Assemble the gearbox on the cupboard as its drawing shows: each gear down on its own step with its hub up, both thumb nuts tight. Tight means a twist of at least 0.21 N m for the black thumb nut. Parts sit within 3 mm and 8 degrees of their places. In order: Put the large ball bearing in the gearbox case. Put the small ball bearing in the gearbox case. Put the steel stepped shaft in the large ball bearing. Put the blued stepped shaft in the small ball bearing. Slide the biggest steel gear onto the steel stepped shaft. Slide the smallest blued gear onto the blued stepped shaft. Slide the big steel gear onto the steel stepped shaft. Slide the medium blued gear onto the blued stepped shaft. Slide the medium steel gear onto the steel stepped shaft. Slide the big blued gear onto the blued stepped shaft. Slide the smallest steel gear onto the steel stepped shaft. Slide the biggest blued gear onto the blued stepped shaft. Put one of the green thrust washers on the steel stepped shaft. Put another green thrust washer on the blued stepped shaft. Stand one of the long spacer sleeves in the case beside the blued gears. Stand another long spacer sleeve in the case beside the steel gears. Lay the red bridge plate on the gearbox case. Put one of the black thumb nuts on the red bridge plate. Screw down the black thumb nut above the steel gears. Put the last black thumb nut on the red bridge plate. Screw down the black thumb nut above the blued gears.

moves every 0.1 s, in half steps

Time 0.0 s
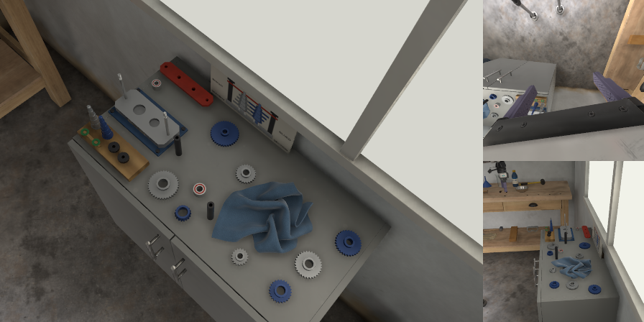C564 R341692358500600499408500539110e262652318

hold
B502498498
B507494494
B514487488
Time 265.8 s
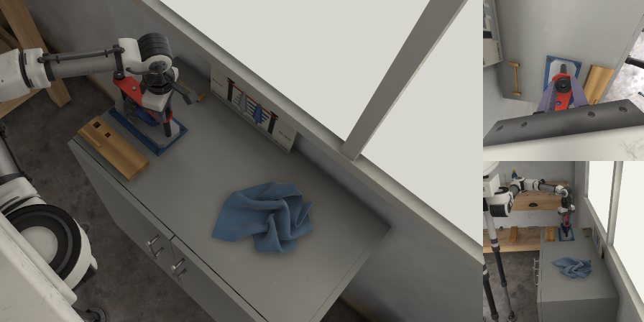C564 R469739397500600500460500408027e384674365

R500500500499612502500
R500500500499614502500e497508500
R500500500500614500500
R498500499499614502500e497508500
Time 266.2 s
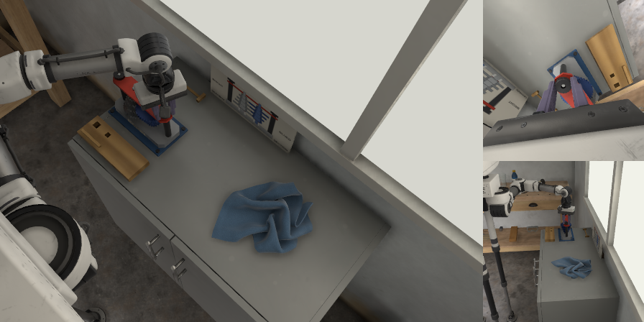C564 R469739397500600500410500457027e383677365

R498500499499614502500
R498500499500614500500e500506500
R498500499502614501500
R498500499500614503500
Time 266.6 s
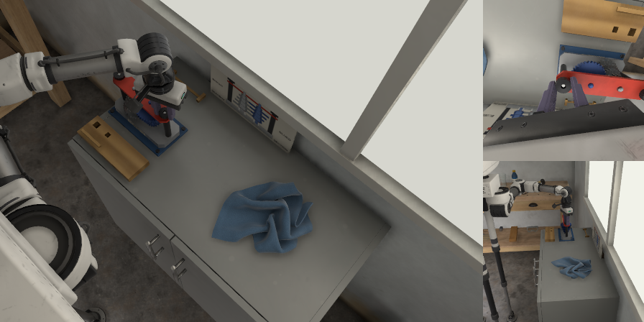C564 R469739397500600500407500537027e383679365

R498500499500614503500e503508503
R498500499500614503500e502500501
R498500499500614500500
R498500499502614501500e500504500
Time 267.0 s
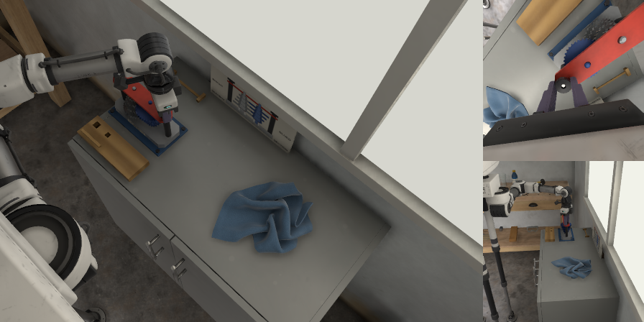C564 R469739397500600500474500597027e383681366

R498500499502614501500
R498500499502614501500e500504500
R498500499502614501500
R498500499502614501500e500502500
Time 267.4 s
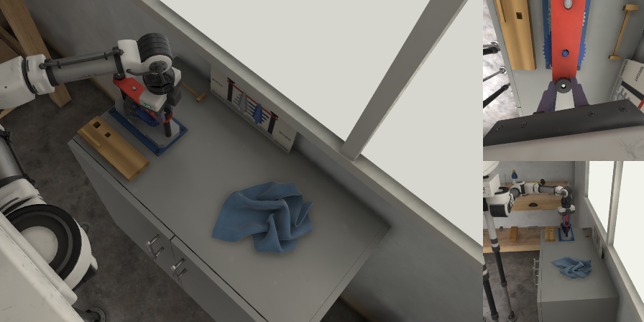C564 R469739397500600500554500584027e383682366

R498500499500614500500
R498500499500614500500e498500499
R498500499500614500500
R498500499502614501500
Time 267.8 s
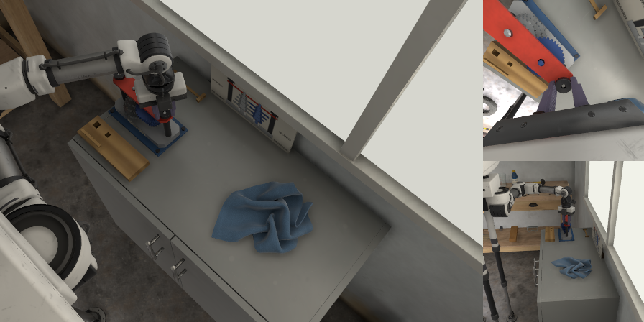C564 R469739397500600500598500518027e383683366

R498500499502614501500e500504500
R498500499499614502500
R498500499499614502500e500496500
R498500499500614503500
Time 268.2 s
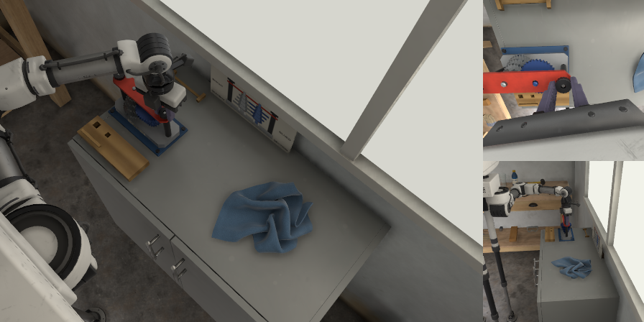C564 R469739397500600500580500440027e383684366

R498500499502606501510
R500500500500568500500
hold
R500500500
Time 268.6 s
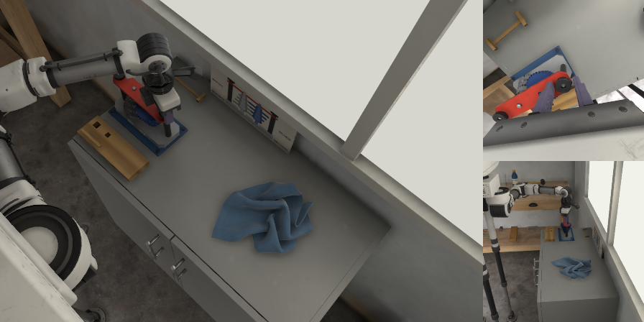C564 R469739397500600500550500413037e383685366

hold
hold
R500500500500458500500e500492500
R500500500500414500500
R500500500500392500500e500494500
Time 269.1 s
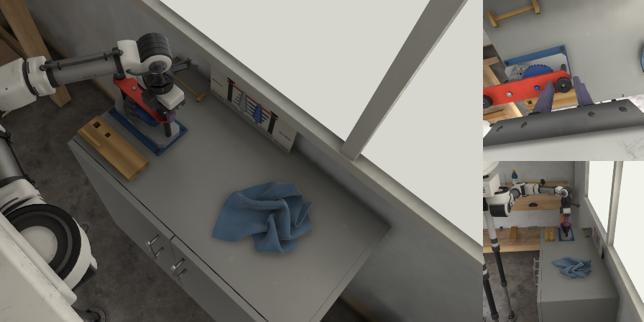C564 R469739397500600500573500432037e383684366

R500502500500392500500
R500500500500392500500
R500500500500392500500e498490499
R500500500500390500500
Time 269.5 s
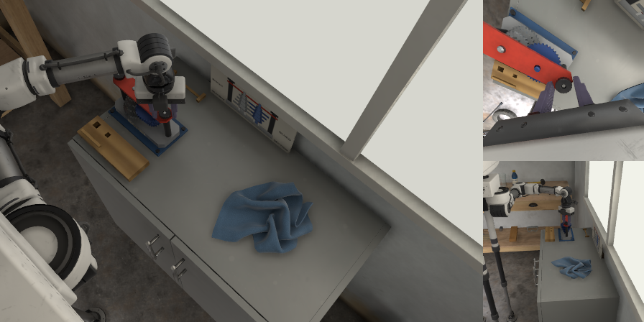C564 R469739397500600500599500513037e383683366

R500500500500390500500
R500498500500392500500e500492500
R500500500500392500500
R500500500500392500500e500492500
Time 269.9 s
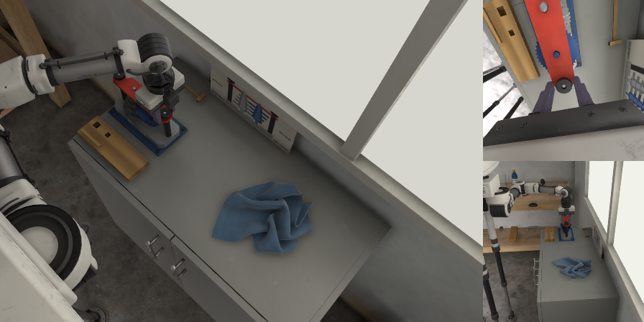C564 R469739397500600500560500580037e383682366

R500500500500392500500
R500500500500392500500e500494500
R500500500500392500500
R500500500500392500500e498490499
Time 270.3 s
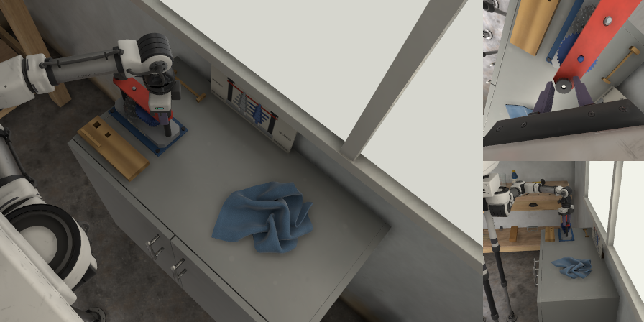C564 R469739397500600500487500599037e383681366

R500500500500390500500
R500500500500390500500
R500500500501392498500e503492500
R500500500501392498500
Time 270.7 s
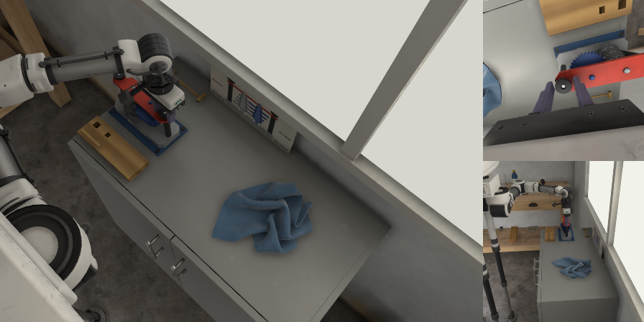C564 R469739397500600500426500568037e383680366

R500498500500392500500e498488499
R500500500500392500500
R500500500500392500500e500492500
R500500500498392499500
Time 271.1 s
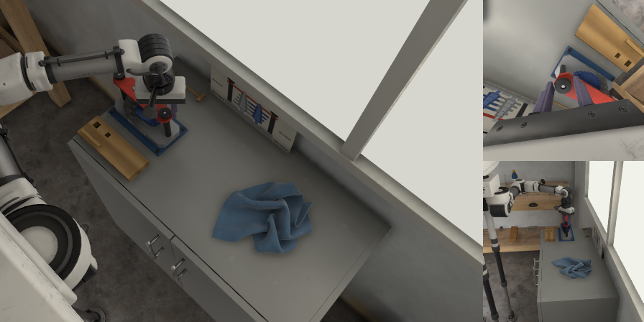C564 R469739397499600500401499486037e384678365

R500500500500398500500e498490499
R500500500500434500500
hold
hold
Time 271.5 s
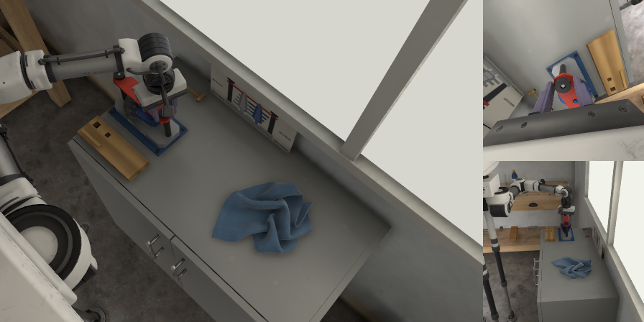C564 R469739397499600500414499450037e384677365

R500500500500500500482
hold
hold
hold
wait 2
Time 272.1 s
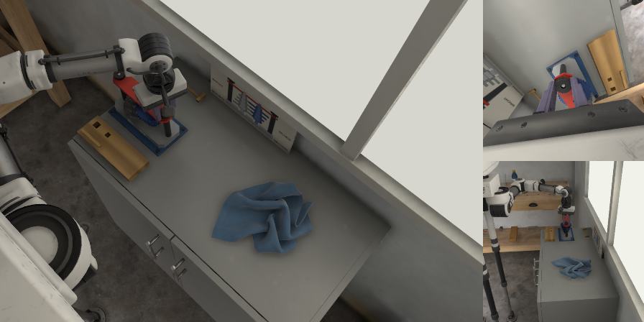C564 R469739397499600500414499449027e384677365

R500500500500508500500
R500500500500546500500
R498500499500588500500e500506500
R498502499500610500500
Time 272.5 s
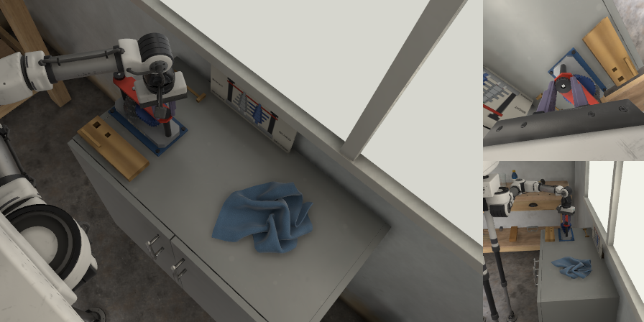C564 R469739397500600500402500479027e384678365

R498502499500614500500e500506500
R498502499500614500500
R498502499500614500500e500508500
R498502499499614502500
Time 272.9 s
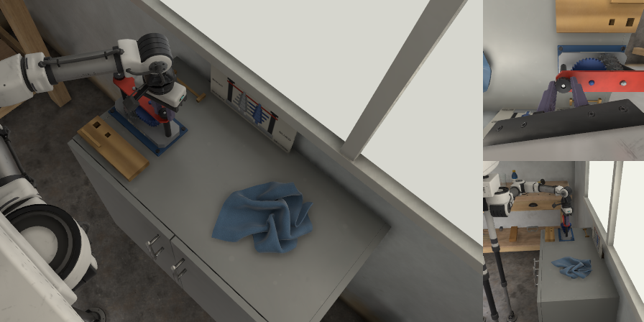C564 R469739397500600500418500558027e383680365

R498502499499614502500e502506501
R498502499500614500500
R498502499500614500500e498502499
R498502499502614501500
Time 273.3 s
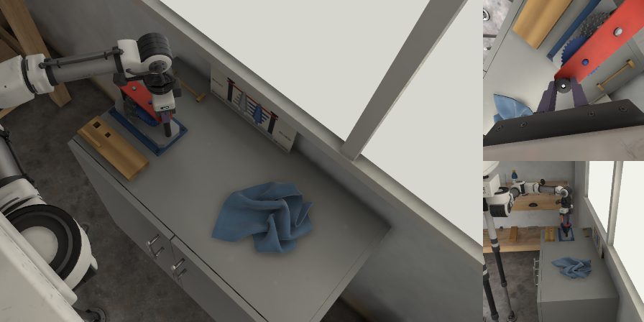C564 R469739397500600500477500597027e383681366

R498502499502614501500
R498502499502614501500e500504500
R498502499500614500500
R498502499500616500500e498502499
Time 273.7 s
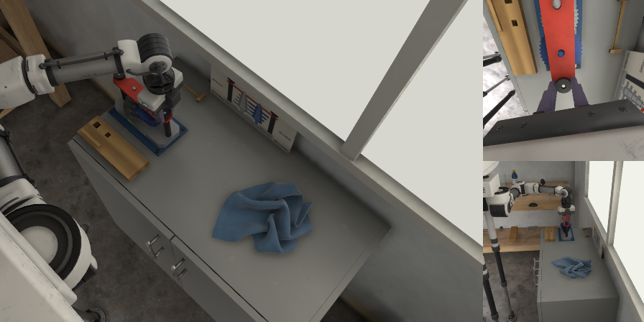C564 R469739397500600500564500577027e383682366

R498502499502616501500
R498502499502614501500e500504500
R498502499499608502500
R498502499499586502500
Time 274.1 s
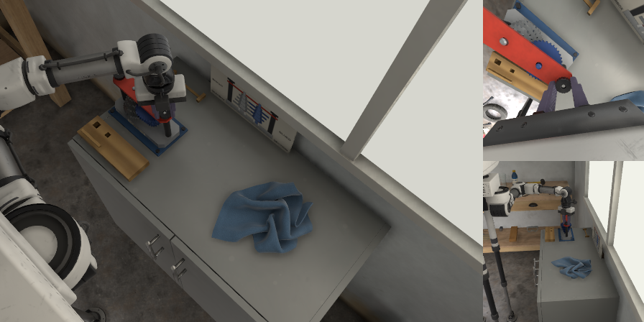C564 R469739397500600500600500506027e383683366

R498502499499562502500e500498500
R498502499500548500500
R498502499500544500500
R498502499500544503500
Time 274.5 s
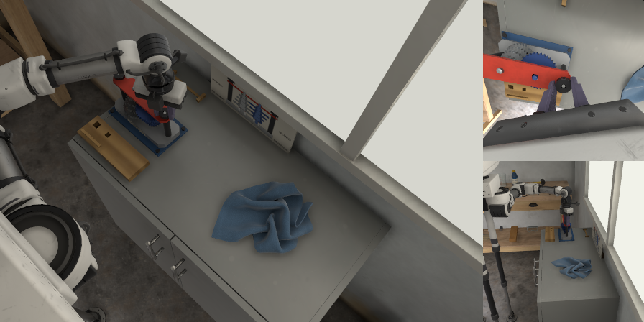C564 R469739397500600500594500467027e383684366

R498502499500544503500
R498500499500544500500
R498500499500542500500e498496499
R498500499500528500500
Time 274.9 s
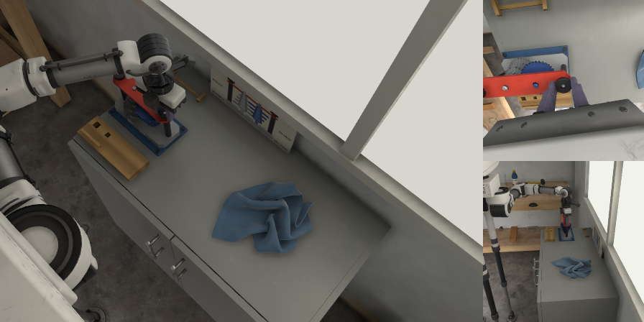C564 R469739397500600500580500440027e383684366

hold
hold
R500500500499512502500
R500500500499520502500
